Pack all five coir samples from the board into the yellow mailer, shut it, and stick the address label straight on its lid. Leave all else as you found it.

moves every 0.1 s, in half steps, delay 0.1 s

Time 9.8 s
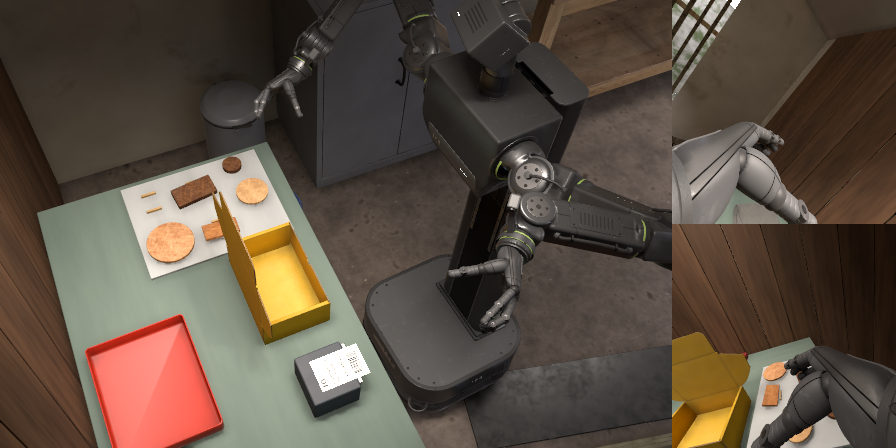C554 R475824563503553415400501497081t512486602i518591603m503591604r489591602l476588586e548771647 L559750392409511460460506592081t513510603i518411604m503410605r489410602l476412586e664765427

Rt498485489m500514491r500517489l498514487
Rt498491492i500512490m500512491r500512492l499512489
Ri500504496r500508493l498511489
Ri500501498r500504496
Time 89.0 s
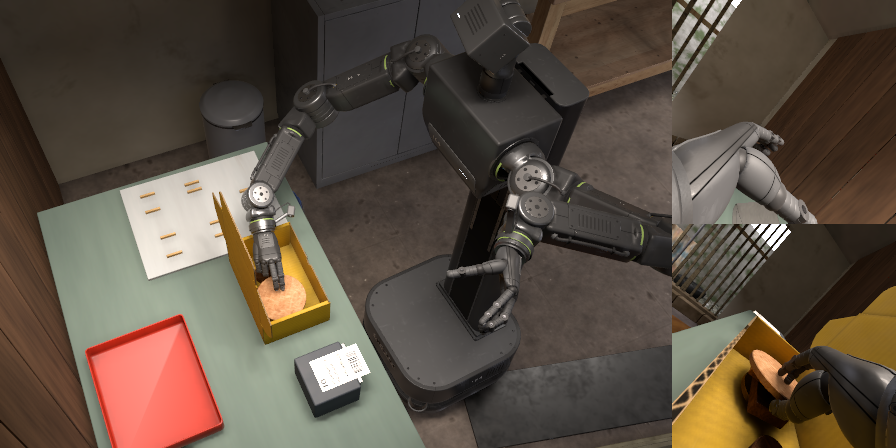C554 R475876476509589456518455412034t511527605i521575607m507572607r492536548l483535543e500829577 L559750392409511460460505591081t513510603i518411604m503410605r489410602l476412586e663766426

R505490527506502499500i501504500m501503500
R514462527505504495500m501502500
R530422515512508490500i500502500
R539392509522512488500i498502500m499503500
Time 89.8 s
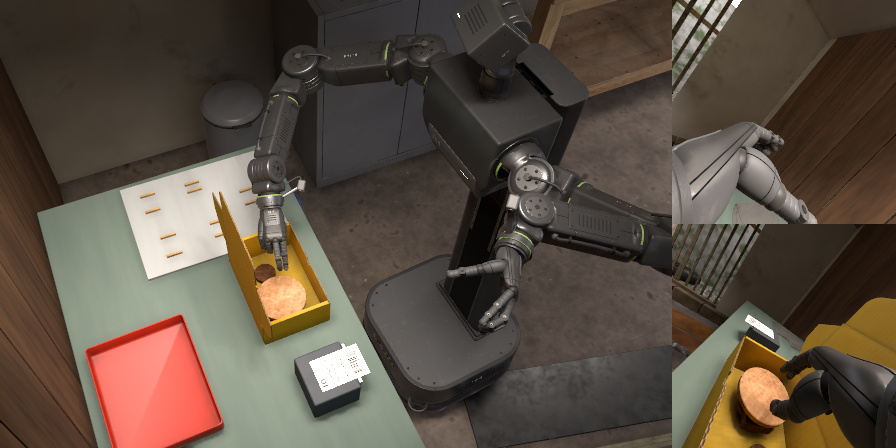C554 R477854483507595469501468405040t511528605i520581607m506581607r492536548l483535543e492804589 L559750392409511460460505591081t513510603i518411604m503410605r489410602l476412586e663766426

R496432548480544501500i498504499m498503500
R510444546470538499500i499504499m498503499
R524460537468526498500m499502499
R530474526470516497500m500502499
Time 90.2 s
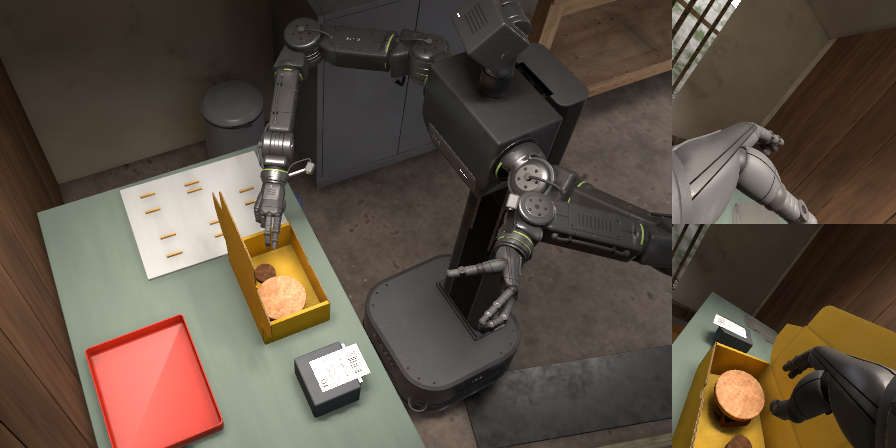C554 R476844490499590456480457412044t511528605i518586605m503584606r492536548l483535543e495799601 L559750392409511460460505592081t513510603i518411604m503410605r489410602l476412586e663766426

R526488515478508498500m500503500
Rm500503500
hold
R509500497m500501499
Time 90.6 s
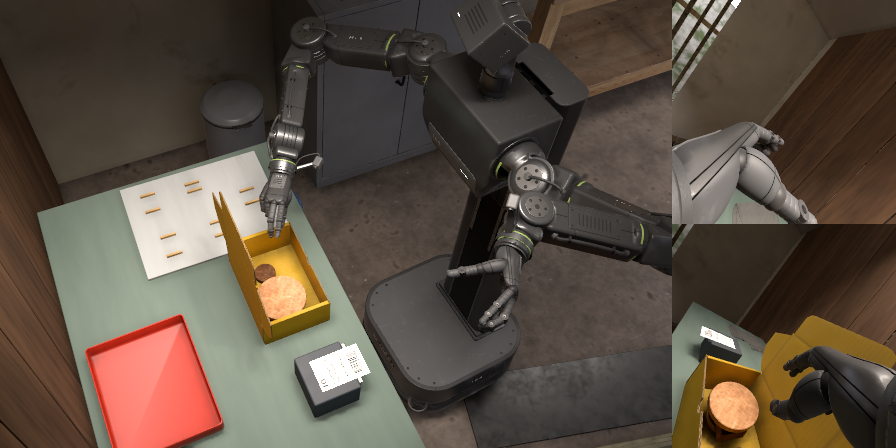C554 R478842492498585448477449417046t511528605i518587605m504587606r492536548l483535543e497804606 L559750392409511460460505591081t513510603i518411604m503410605r489410602l476412586e663766426

hold
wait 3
R509502497
hold
hold
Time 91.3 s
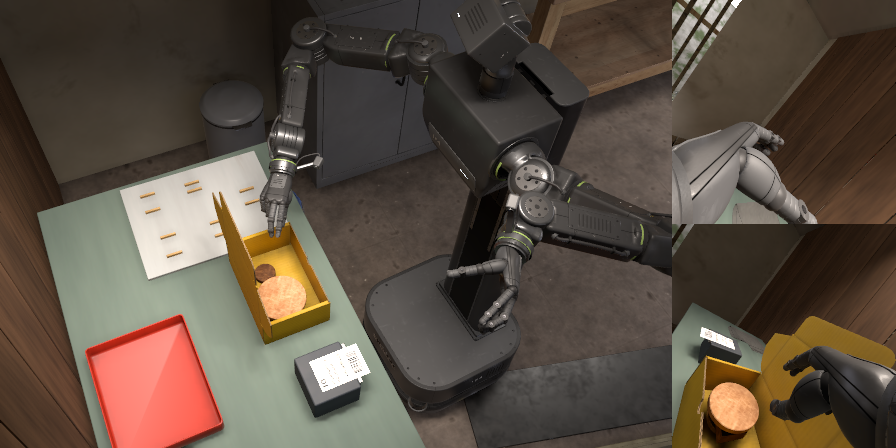C554 R478842492498585448477449417046t511528605i518587605m504588605r492536548l483535543e497804606 L559750392409511460460505591081t513510603i518411604m503410605r489410602l476412586e663766426

R509500497
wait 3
R507492497e496484497 L506492499e486490489
R507476497e496468497 L506476499e486474489
R507456497e496450497 L507458497e486460487
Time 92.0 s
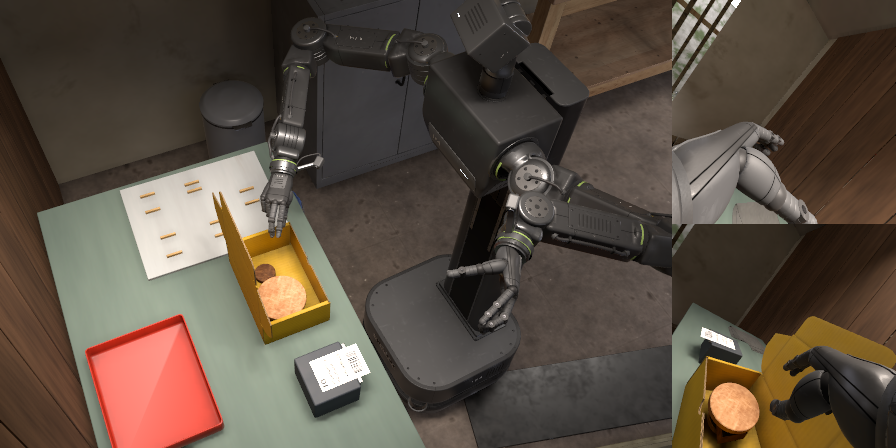C554 R479842492498585448477449417046t511528605i518587605m504588605r492536548l483535543e497803606 L559749392409511460460505591081t513510603i518411604m503410605r489410602l476412586e663765426

R509438497e496436499 L507440497e484448487
R509438497e498436500 L507440497e484446487
R509440497e498438498 L506444499e484446487
R507446497e498442498 L506448499e486446487
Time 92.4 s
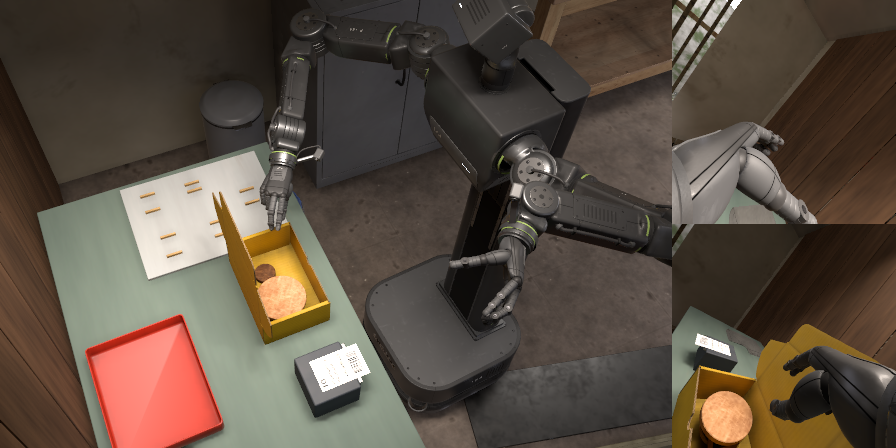C554 R479833492498585448477449417046t511528605i518587605m504588605r492536548l483535543e497794606 L559740392409511460460505591081t513510603i518411604m503410605r489410602l476412586e663757426

R507446497e498440498 L507448497e486446487
R507452497e498442498 L507452497e488446488
R507464497e498450498 L509464497e490452490
Le490468490
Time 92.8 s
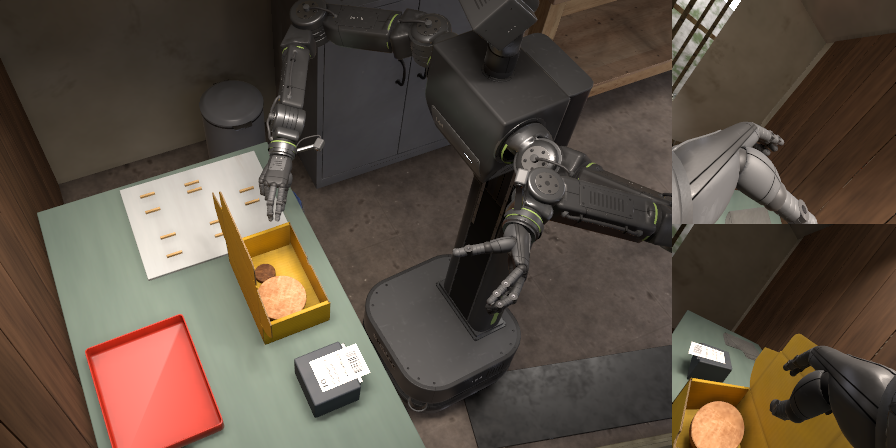C554 R479824492498585448477449417046t511528605i518587605m504588605r492536548l483535543e497786606 L559732392409511460460505591081t513510603i518411604m503410605r489410602l476412586e663748426

hold
hold
hold
hold
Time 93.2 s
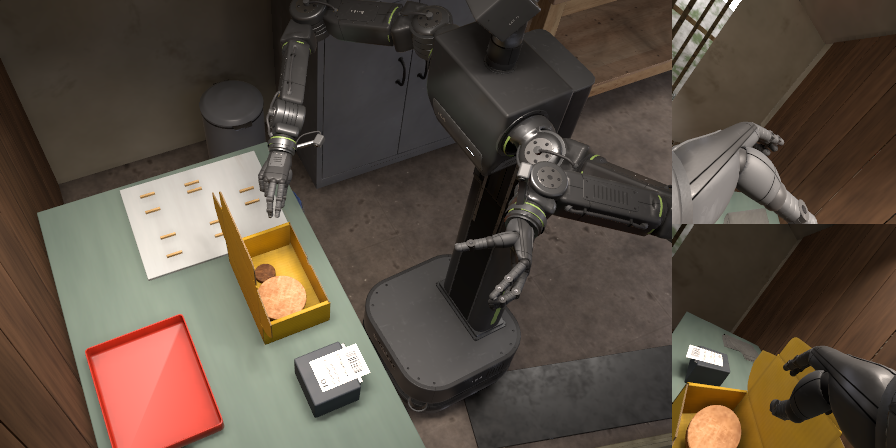C554 R478823492498585448477449417046t511528605i518587605m504588605r492536548l483535543e497784606 L559730392409511460460505592081t513510603i518411604m503410605r489410602l476412586e663746426

B497501498
R508498499 L506502499 B485505493
B470510486
B460513481
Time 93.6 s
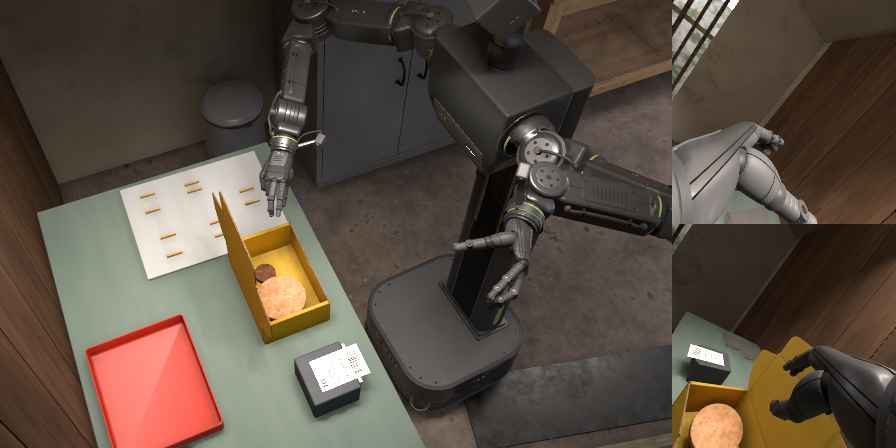C554 R481824495498585448475449418046t511528605i518587605m504588605r492536548l483535543e505784609 L560731393409512461462505592081t513510603i518411604m503410605r489410602l476412586e669746427

R530492501 L534496503 B459514479
R529498496 B466513481
R521504491 L515506494 B482509487
R514510482502498498500
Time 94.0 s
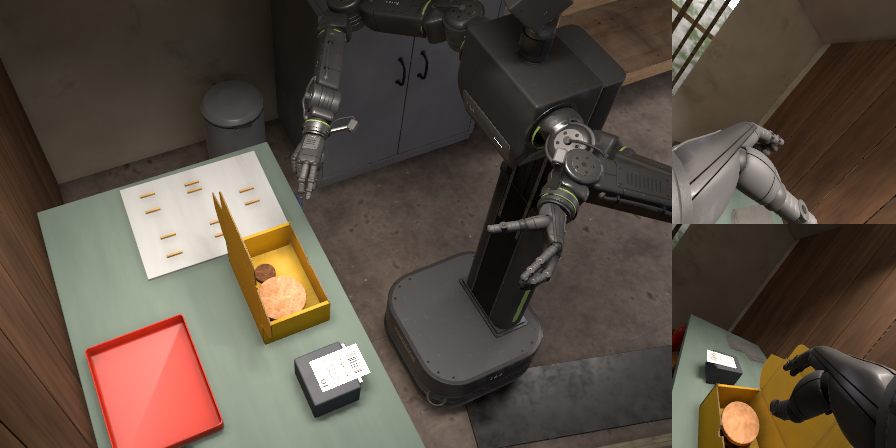C554 R499821505494585447473448419046t511528605i518587605m504588605r492536548l483535543e523786615 L575728401407510464464505593081t513510603i518411604m503410605r489410602l476412586e682747430

hold
hold
R522504487
R530500502 L521502507e458490468
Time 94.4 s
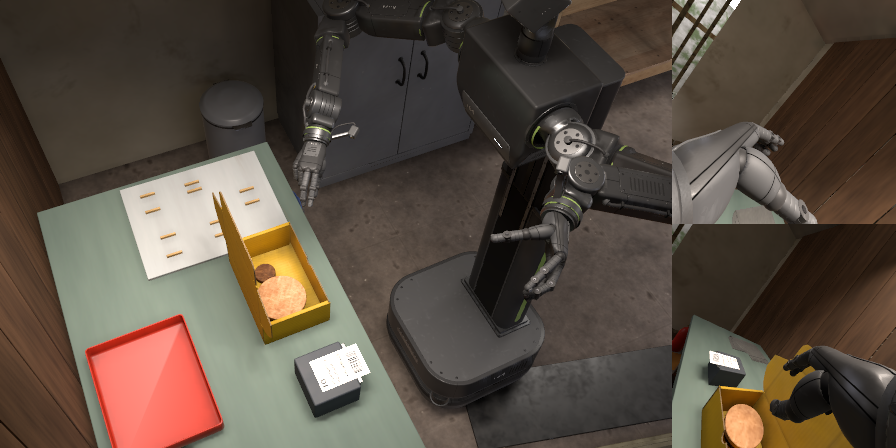C554 R495823499496586449474449418046t511528605i518587605m504588605r492536548l483535543e520786613 L572731395408511463463503593081t513510603i518411604m503410605r489410602l476412586e683747432

R525502509500496500500
hold
hold
R509504491500500498500
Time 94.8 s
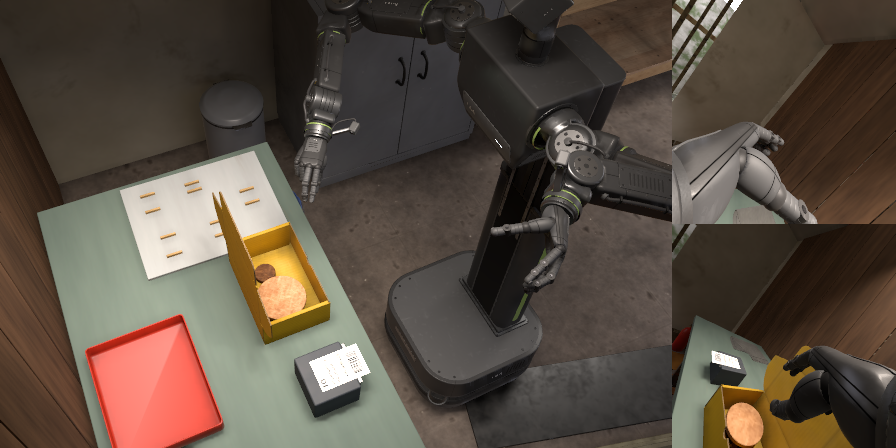C554 R498822503496585448474449418046t511528605i518587605m504588605r492536548l483535543e522785616 L574729400407510464464505593081t513510603i518411604m503410605r489410602l476412586e682746431

R508506487
hold
hold
hold
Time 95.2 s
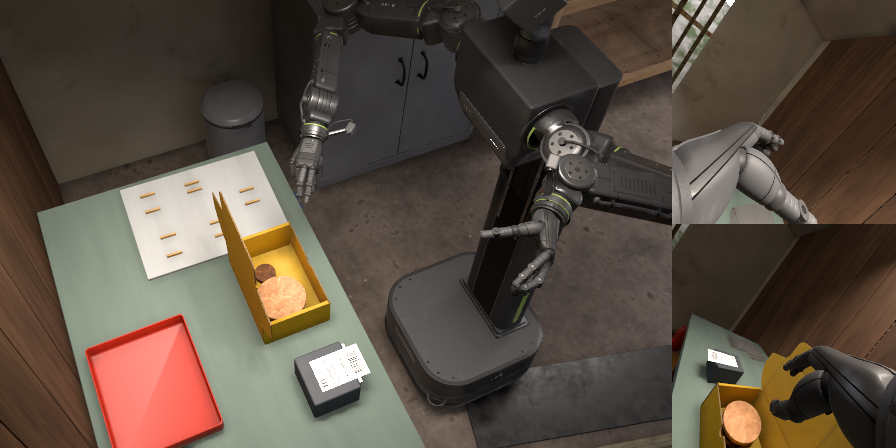C554 R494823501496585448473449418046t511528605i518587605m504588605r492536548l483535543e521786614 L569731397407511464464504593081t513510603i518411604m503410605r489410602l476412586e681746431

R529498495 L524502499500502500500 B498501498
L510510501504506502500e452494462
L487530504517512506500e447496455
L458560511537522513500e438502448
